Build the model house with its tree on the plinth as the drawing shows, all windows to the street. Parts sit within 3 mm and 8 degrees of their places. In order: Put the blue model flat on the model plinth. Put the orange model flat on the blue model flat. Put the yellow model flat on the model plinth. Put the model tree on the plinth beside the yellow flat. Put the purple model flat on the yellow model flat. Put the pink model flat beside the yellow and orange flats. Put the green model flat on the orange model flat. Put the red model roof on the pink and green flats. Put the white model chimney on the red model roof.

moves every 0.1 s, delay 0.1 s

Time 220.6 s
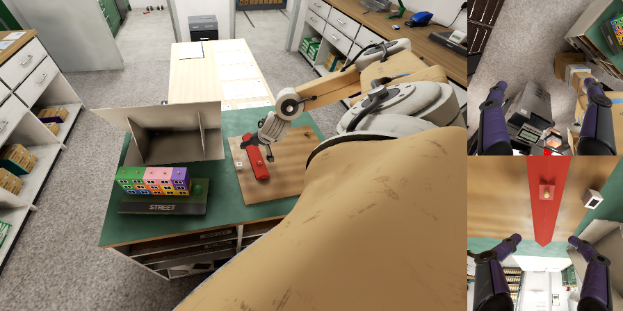C551 R522646380489586549402500479079t500451646i500548647e577551348 L359508209500600500565500576126t500575646i500426647e417478202 E450551

hold
hold
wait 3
R499498498
hold
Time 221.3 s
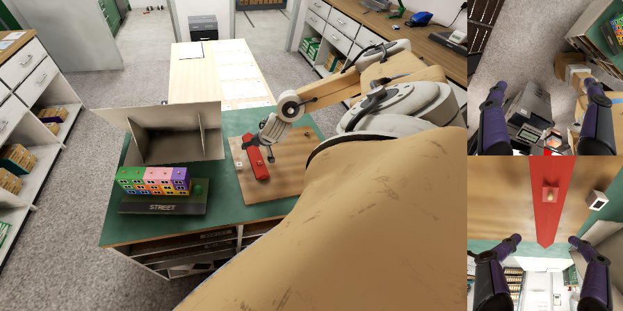C551 R523646380489586549402500479079t500451646i500548647e577551348 L359508209500600500565500576126t500575646i500426647e417478202 E450551

R499498498
hold
hold
hold
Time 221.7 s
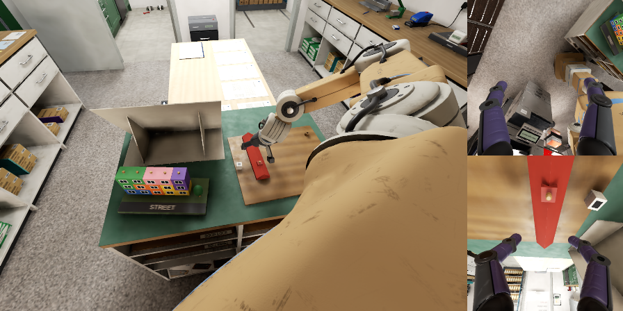C551 R522646380489586549402500479079t500451646i500548647e577551348 L359508209500600500565500576126t500575646i500426647e417478202 E450551

R499507497t500506500i500495500
R498514497e491507503
R499518498i500495500
R500520499500500500500t500499500i500499500
R501522497t500505500i500492500
